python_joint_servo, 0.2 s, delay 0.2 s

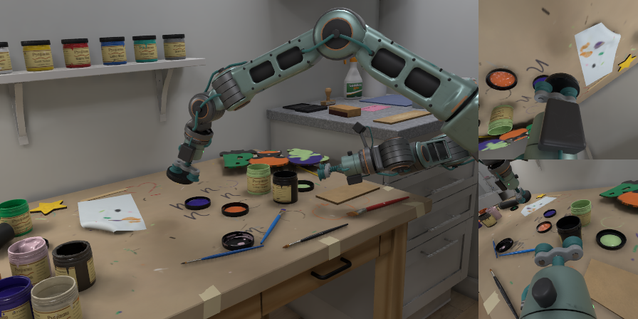R joints 63 -14 93 93 -13 70 60, 474 304 95, 76 59 -28, 61 -79 0, 40. L joints 132 23 -24 69 -2 -35 96, 644 610 115, 33 24 -91, 73 54 40, 0. Torso joints 501. Camera -271 1084 443, 79 -55 -27, -59 -81 -5
right.servo_j([1.106, -0.236, 1.618, 1.629, -0.219, 1.223, 1.044])
right.gripper.move(0.040)
left.servo_j([2.302, 0.405, -0.411, 1.206, -0.035, -0.610, 1.679])
left.gripper.move(0.000)
torso.move(0.501)

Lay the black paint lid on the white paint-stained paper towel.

left.servo_j([2.106, 0.558, -0.360, 0.883, -0.063, -0.575, 1.657])
